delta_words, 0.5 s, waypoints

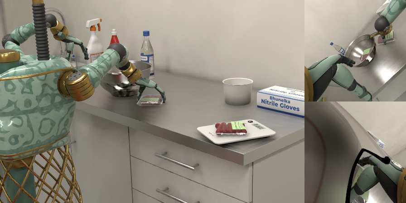R -29 577 2031, 6 98 17, 99 -4 -15, 81, tips 13 -13 101, 17 94 101, 3 93 104. L -332 403 2083, 3 100 2, -75 3 -66, 81, tips 13 10 103, 18 -89 104, 3 -89 105. Camera 588, -1 28 96, 100 4 0

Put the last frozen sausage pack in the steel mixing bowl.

R right 20 up 70 near 26 tipaway 0 close 2t498511502i499492503m501488502 L right 0
